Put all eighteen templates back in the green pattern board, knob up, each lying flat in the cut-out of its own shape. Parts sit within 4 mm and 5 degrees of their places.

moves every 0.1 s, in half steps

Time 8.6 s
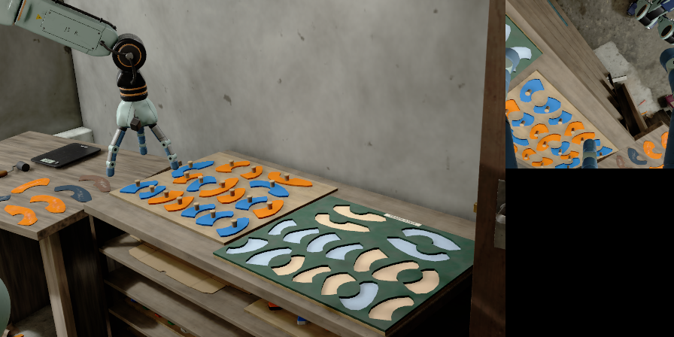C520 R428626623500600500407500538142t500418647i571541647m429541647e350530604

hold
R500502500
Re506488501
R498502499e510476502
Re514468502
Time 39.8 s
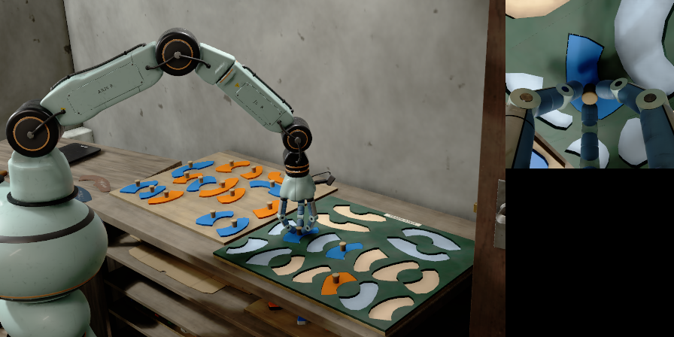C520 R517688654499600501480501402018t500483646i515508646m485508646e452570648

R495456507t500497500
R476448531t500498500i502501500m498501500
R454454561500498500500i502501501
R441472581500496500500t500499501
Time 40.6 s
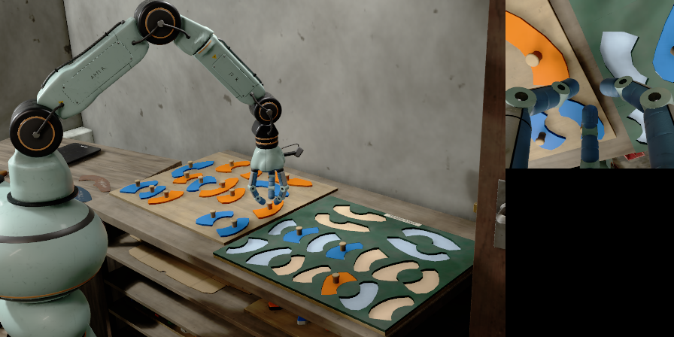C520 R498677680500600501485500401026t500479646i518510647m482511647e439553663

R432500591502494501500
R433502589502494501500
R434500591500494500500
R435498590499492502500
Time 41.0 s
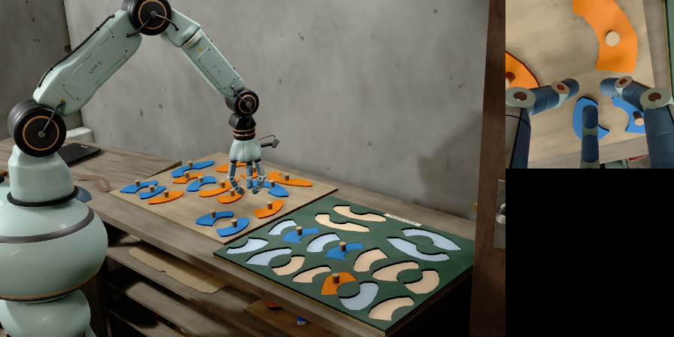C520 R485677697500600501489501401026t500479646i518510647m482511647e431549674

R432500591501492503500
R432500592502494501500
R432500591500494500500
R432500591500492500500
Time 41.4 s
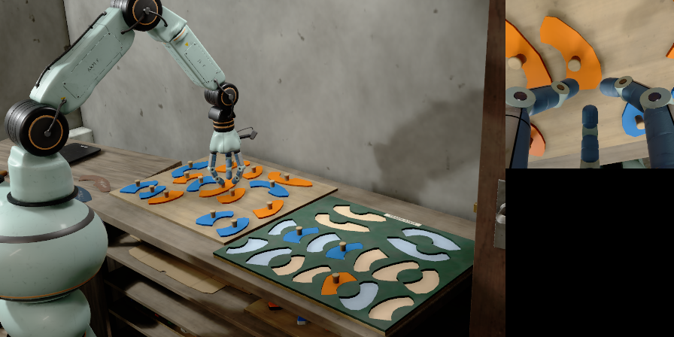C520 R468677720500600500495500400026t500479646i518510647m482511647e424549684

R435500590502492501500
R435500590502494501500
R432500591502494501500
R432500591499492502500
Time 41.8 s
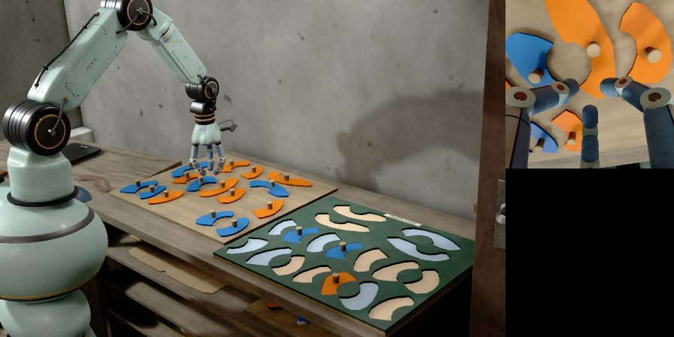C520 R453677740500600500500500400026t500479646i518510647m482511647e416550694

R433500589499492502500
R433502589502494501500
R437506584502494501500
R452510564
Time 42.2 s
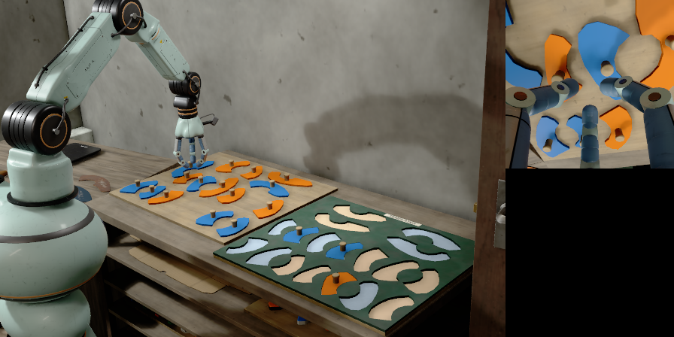C520 R439677758499600500506500400026t500479646i518510647m482511647e408555704

R465514546
R483510523
R495504507
hold
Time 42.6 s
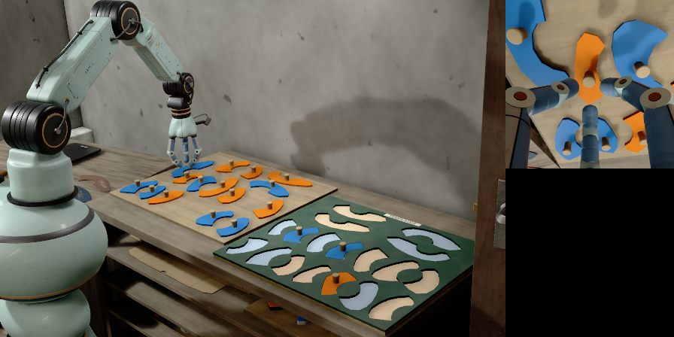C520 R434679765499600500506500400026t500479646i518510647m482511647e406558708

hold
hold
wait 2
R502500501
hold
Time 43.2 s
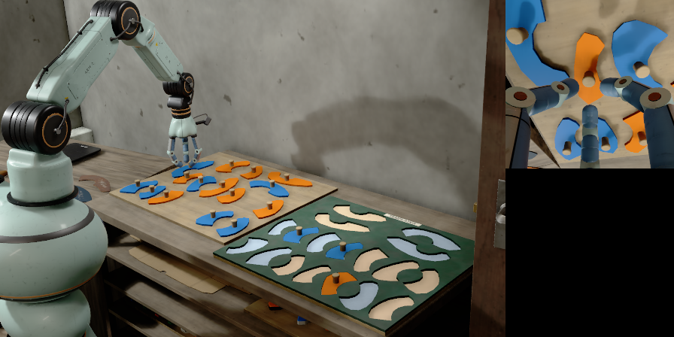C520 R435679765499600500506500400026t500479646i518510647m482511647e406558708

hold
hold
R498524499501498498500
R496544500501496498500t500504501i495498500m505497500
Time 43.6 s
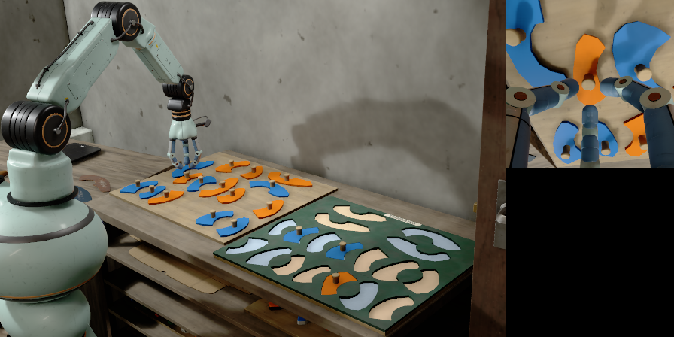C520 R434683765500600500507500400026t500479646i518510647m482511647e406559708

R497544501
R500528500t500505500i495498500m505497500
R500516500t500506500i495497500m505497500
Rt500506500i495497500m505497500
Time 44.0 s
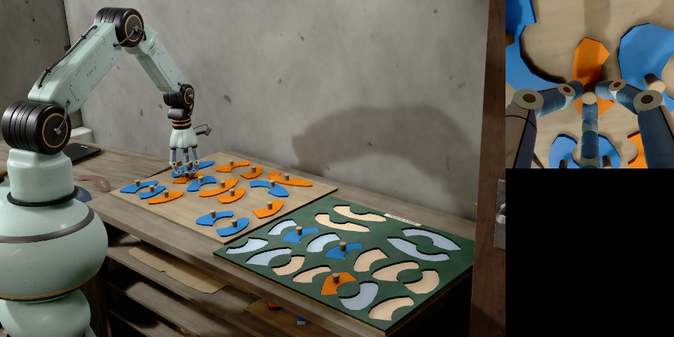C520 R434688765500600500508500400014t500485647i513508647m487508648e407563710

Rt500501499i499499499m502499499
Rt500504497i494496496m507496496
Rt500508495i489493493m512493493
Rt500512494i486492491m514491491
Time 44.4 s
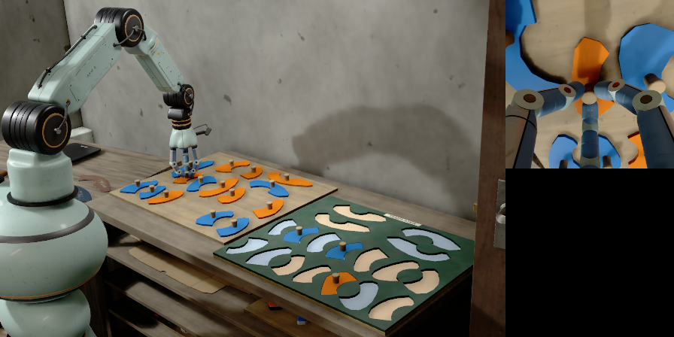C520 R434688765500600500508500400012t500485646i512507646m488507647e407563710

R500496500t500511495i486492492
R501478498
R506456492i487493493
R520450465
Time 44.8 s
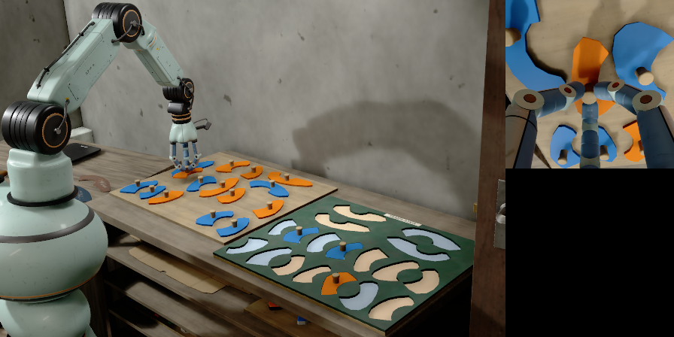C520 R435682763500600501508501400011t500486646i512507646m489507646e407560708

R535454434
R546470413
R550488404
R552498400
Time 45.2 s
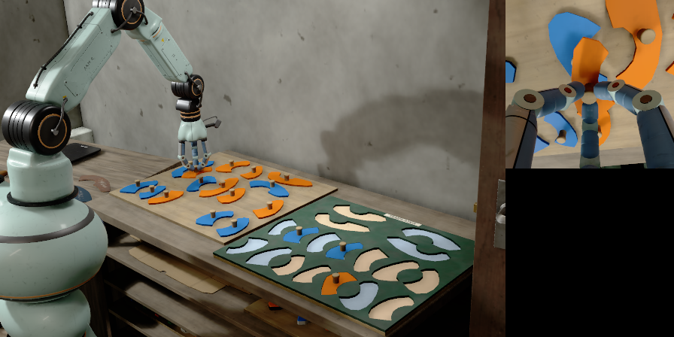C520 R445677744500600501508501400011t500486646i512507646m489507646e411550698

R553500403
R554500401
R552500400
R552500400
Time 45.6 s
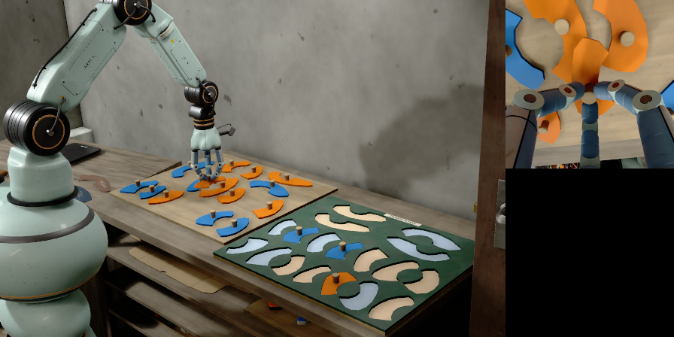C520 R457677723500600501508501400011t500486646i512507646m489507646e417546687

R554500401
R554500401
R554500401
R551500402
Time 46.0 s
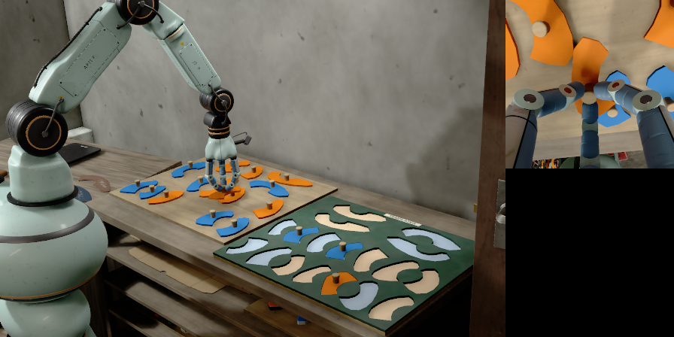C520 R469677701500600501508501400011t500486646i512507646m489507646e424544676

R551500402
R554500401
R553500403
R554500399
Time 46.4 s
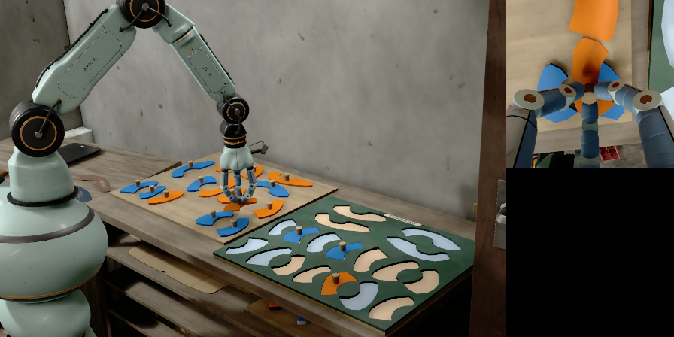C520 R480677680499600501508501400011t500486646i512507646m489507646e431544665

R552500400
R552500400
R551502402
R553500403
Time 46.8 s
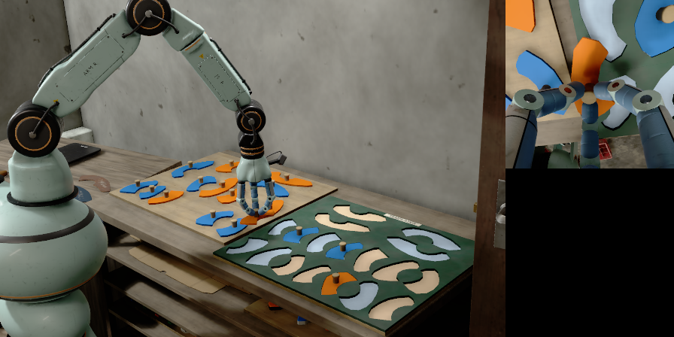C520 R492677658499600501508501400011t500486646i512507646m489507646e437547653

R553500403
R554500401
R554500401
R552500400
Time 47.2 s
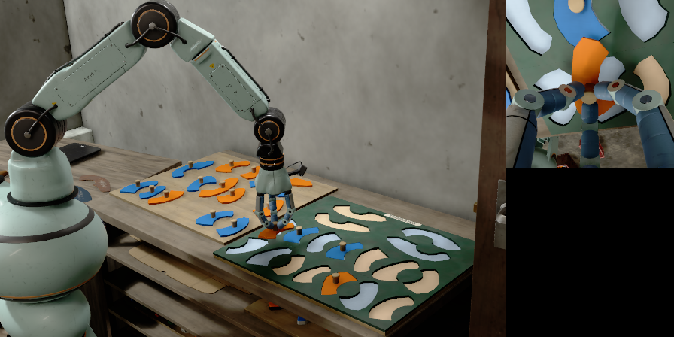C520 R503677637499600501508501400011t500486646i512507646m489507646e442552641

R552500400
R552500400
R553502403
R552508405m512491493
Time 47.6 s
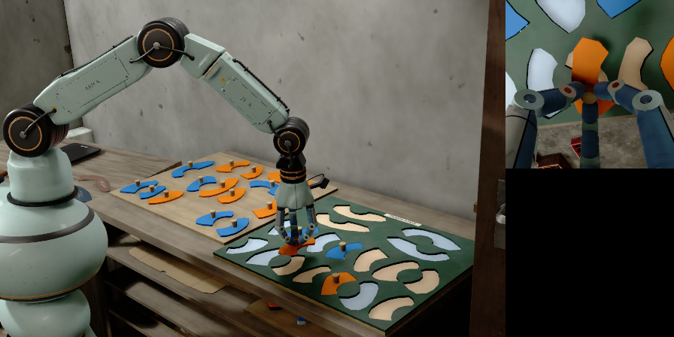C520 R515677615499600501508501400011t500486646i512507646m489507646e447560629

R546516413
R531526437
R518534464
R507522488
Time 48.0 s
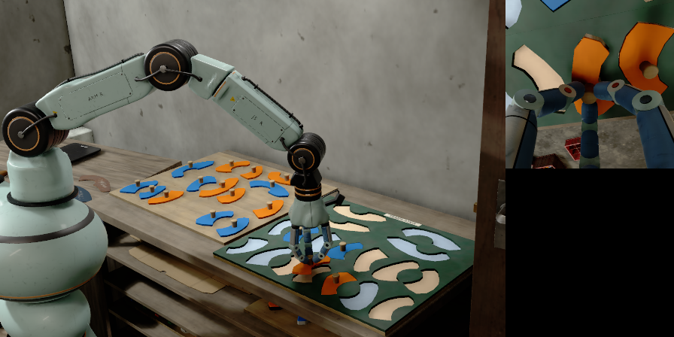C520 R521683603499600501508501400011t500486646i511507646m488507647e451571621

hold
R500500500
hold
hold
hold
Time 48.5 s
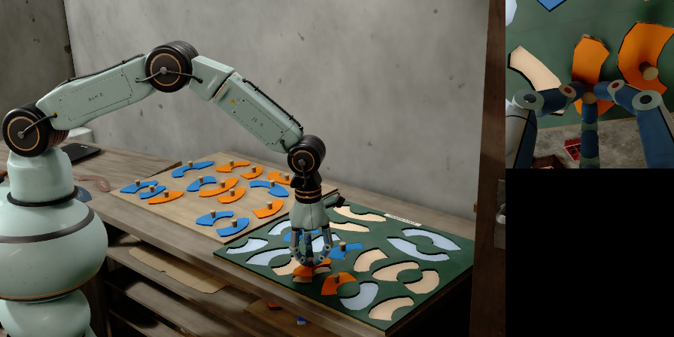C520 R521683603500600501508501400011t500486646i511507646m488507647e452572621

R499508502499502502500
R499514502
R500518500
R500518500
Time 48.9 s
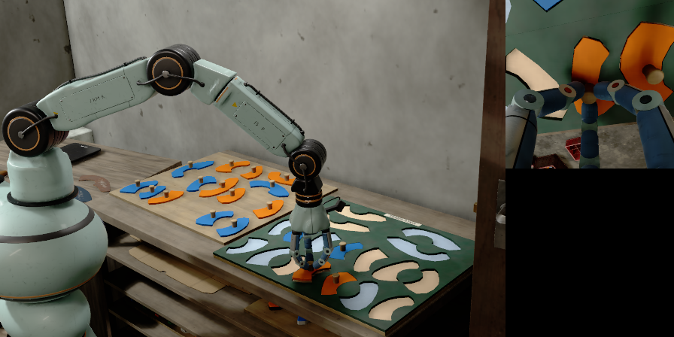C520 R521686603499600501507501400011t500486646i511507646m488507647e452574621

R500514500
R500510500
R500506500
hold
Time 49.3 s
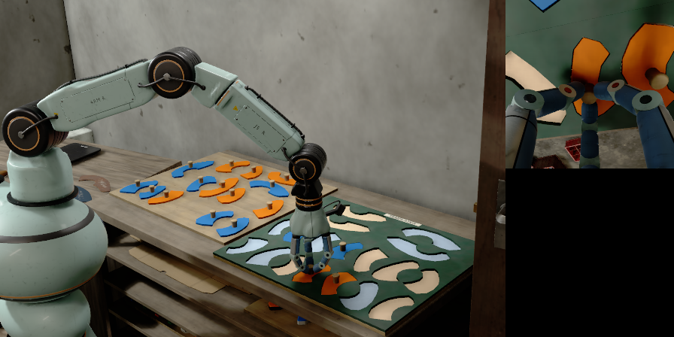C520 R521688603499600501507501400011t500486646i511507646m488507647e453576621

hold
hold
R500502500
hold
R497502501
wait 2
R500502500
Rt500508496i490495495m510493494
Rt500503499i497498499m504498499
Rt500499500i501500500m499501500
Rt500497500i503501500m497501500
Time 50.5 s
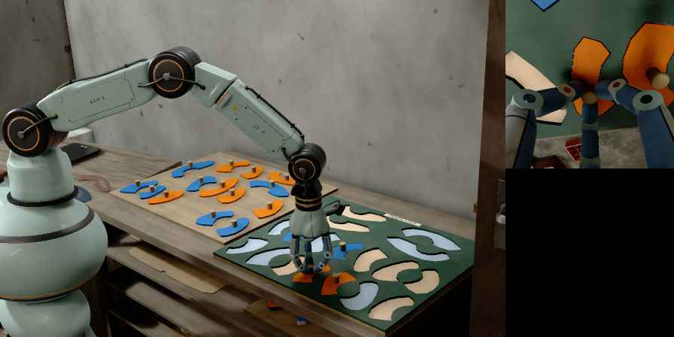C520 R521688603499600501507501400014t500484647i513507647m487508647e453575621

Rt500497500i502501500
Rm498501500
Ri501501500
R500500500m499501500
R500496500t500497500i504502500m496502500
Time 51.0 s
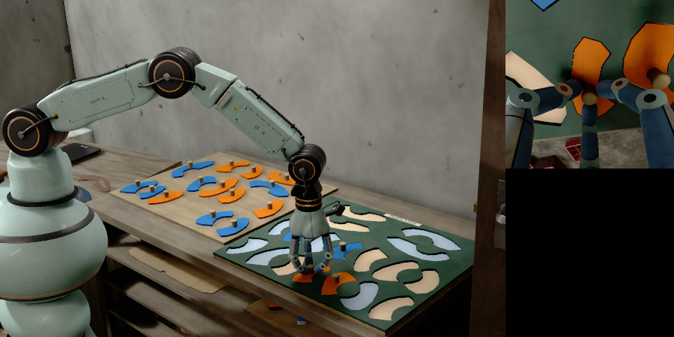C520 R521688603499600501507501400019t500482647i515509647m485509647e453576621

R500478500
R499458506i503502500
R494450534
R486454568500496500500
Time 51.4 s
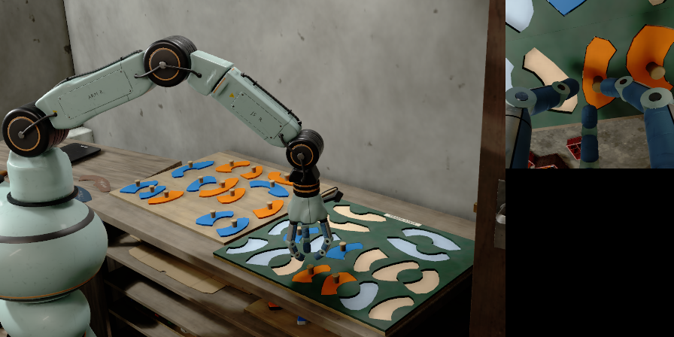C520 R520680608499600501507501400026t500479647i518511647m481510647e451570623

R482470592500490500500
R479486604500486500500
R479498609501484503500
R480500607502482501500
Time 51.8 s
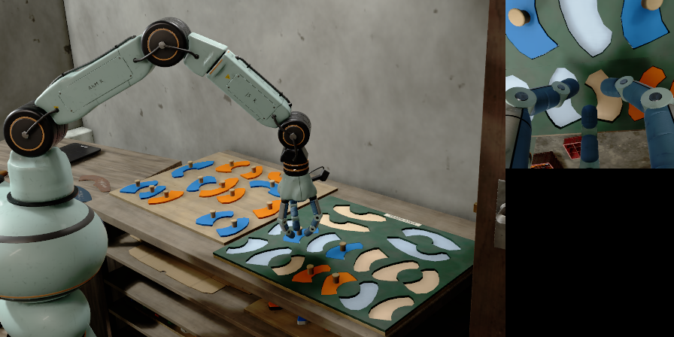C520 R515677631499600500518500402027t500479647i518511647m481510647e448561635

R480500607502482501500
R478500606500482500500
R478500606500482500500
R478500606503482499500
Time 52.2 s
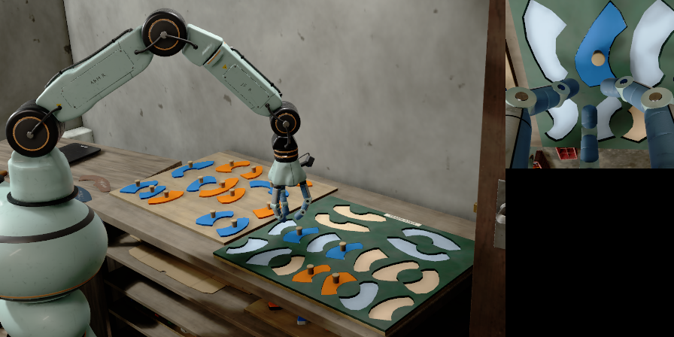C520 R510677654500600500532500405027t500479647i518511647m481510647e446558648

R479500609503480499500
R479498604502480501500
R479500609500482500500
R480500607501482498500
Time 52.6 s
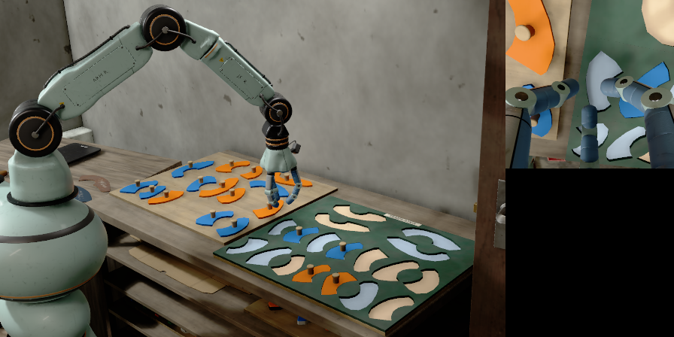C520 R506677678500600500545500411027t500479647i518511647m481510647e443557660

R479500609503482499500
R478500606502482501500
R477500608502482501500
R479500609500482500500
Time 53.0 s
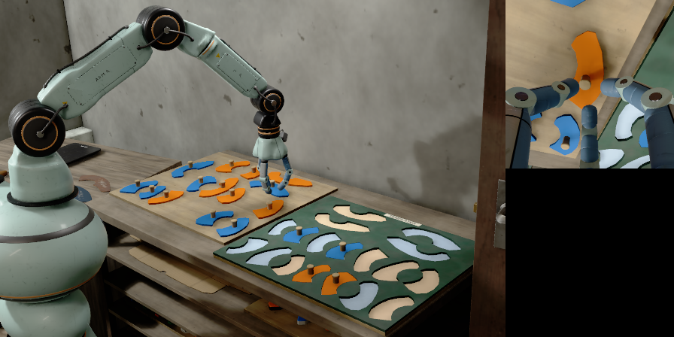C520 R501677701500600501557501418027t500479647i518511647m481510647e440559671

R480500607501482498500
R479502604503482499500
R478500606503480499500
R477500608500480500500
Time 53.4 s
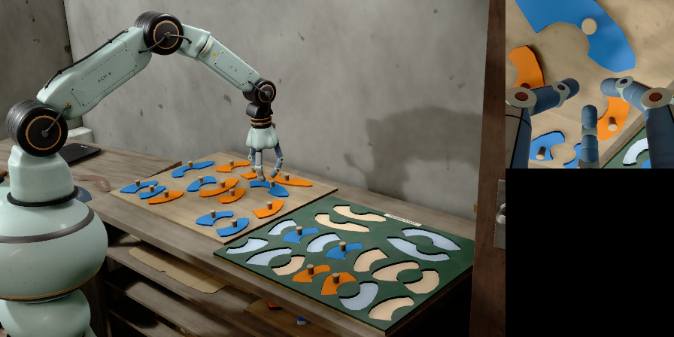C520 R496677725501600501568500427027t500479647i518511647m481510647e436564683

R478500606500482500500
R478500606501482498500
R479500609503482499500
R480500607503482499500
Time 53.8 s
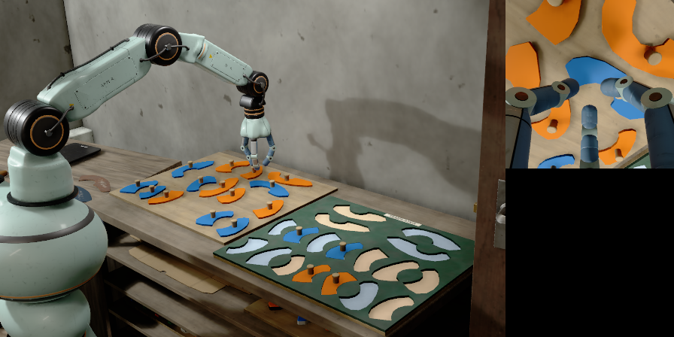C520 R491677748501600501577500437027t500479647i518511647m481510647e433573695

R480504602501484498500
R479506598501484498500
R484512576502488501500
R490514552502494501500
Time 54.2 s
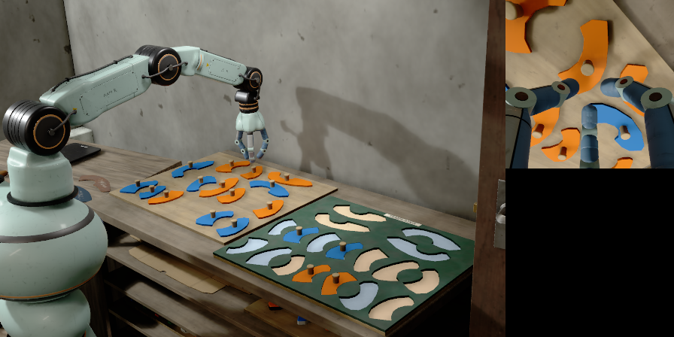C520 R487678767501600501584500445027t500479647i518511647m481510647e430589704

R497510527
R499504508
hold
hold
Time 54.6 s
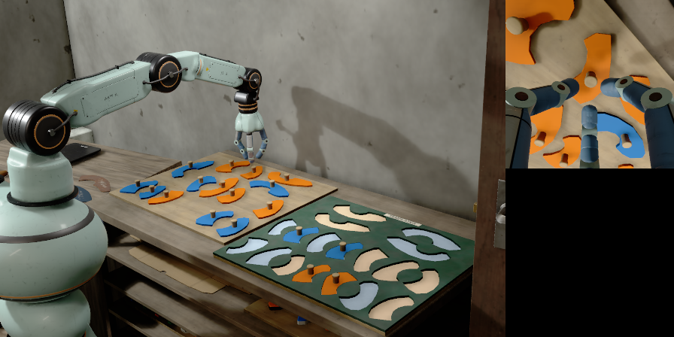C520 R487679769501600502584500445027t500479647i518511647m481510647e430594706

hold
hold
R503500499
hold
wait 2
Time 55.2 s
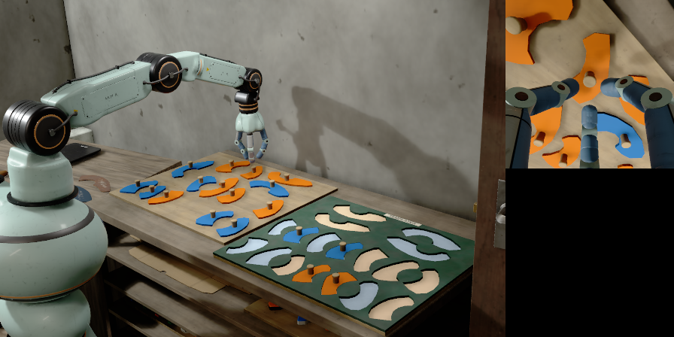C520 R487679769501600502584500445027t500479647i518511647m481510647e430594706

R500522500500498500500
R502542501500496500500t500505500i496498500m505497500
R502542501
R500530500t500505500i496497500m505497500
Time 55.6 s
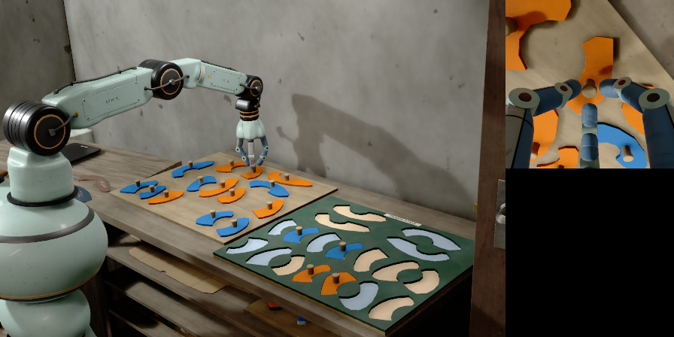C520 R487686769501600502585500447020t500483647i516510647m484509647e430599706

R500514500t500505500i496497500m506497499
R500506500t500505500i496497500m506497500
R500500500t500501500i495498500m501500500
Rt500503498i496498497m505497497
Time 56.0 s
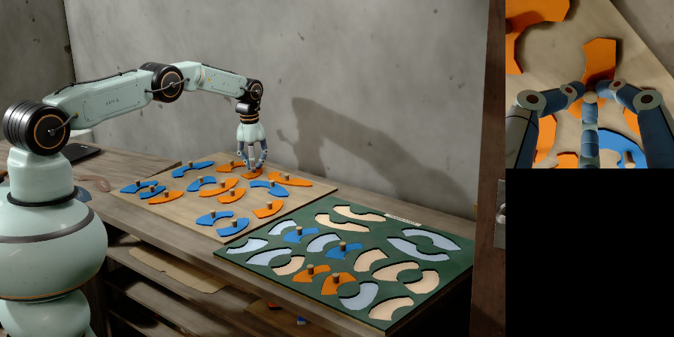C520 R487688769501600502585500447014t500486647i514508648m487507648e431601706

Rt500507496i491495494m510494494
Rt500509496i490494494m511493494
R500496500t500508496m510494494
R500478500i491495495
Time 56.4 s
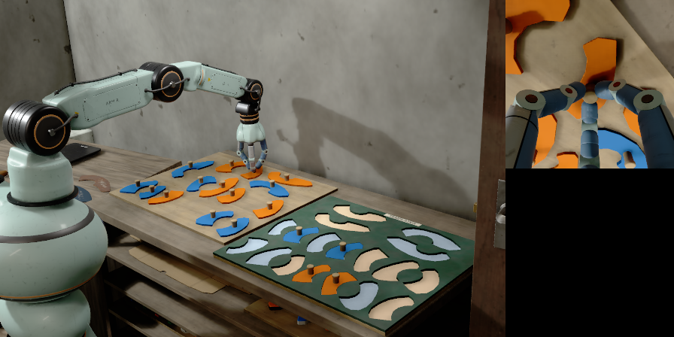C520 R487688769501600502585500447012t500487646i513507646m488507647e431600706

R501458492
R506450461
R511454429
R514468403500502500500
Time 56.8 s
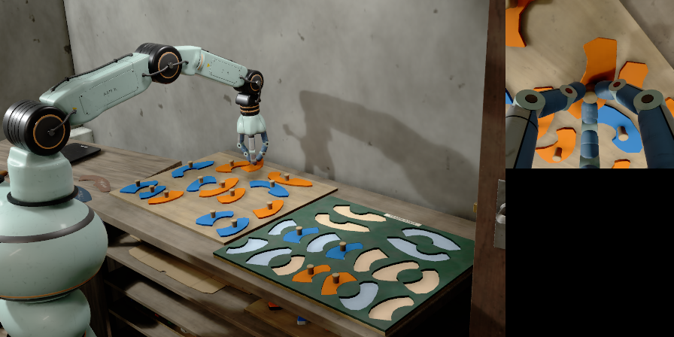C520 R489678761501600502585500447012t500487646i513507646m488507646e431584702

R514486393498504499500t500509496i489494494m512493493
R515496391498506499500t500508497i490494495m510494495
R515498391499506502500t500509496i489494494m512493494
R516498392499504502500t500510495i487493493m513493492
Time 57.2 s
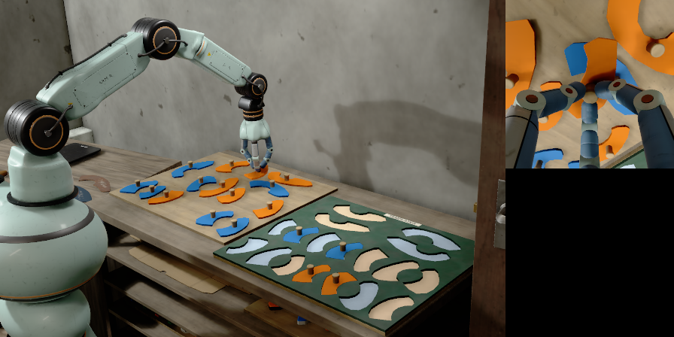C520 R492677738502600502583500444012t500487647i513507646m488507647e433568691

R517500390497504501500t500509495i489493494m512493493
R514500393497504501500t500507496i490494495m510494494
R514500393500504500500t500508496i489494494m511494494
R515500391500506500500t500507497i491495495m509495495
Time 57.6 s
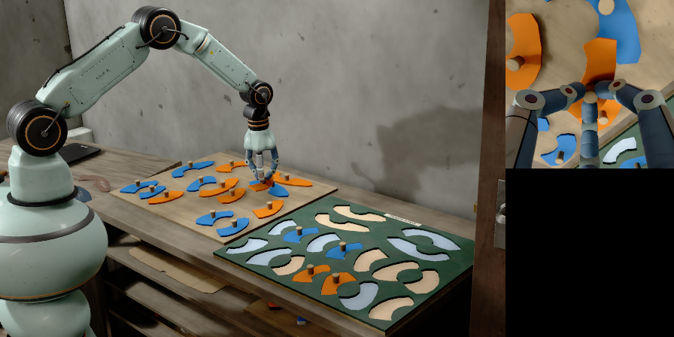C520 R495677714502600502581500441012t500487646i513507646m489506646e436559679

R515500389497506501500
R516498392497504501500i490494495m510494495
R516500392500504500500m509495495
R516500392500506500500i491495496
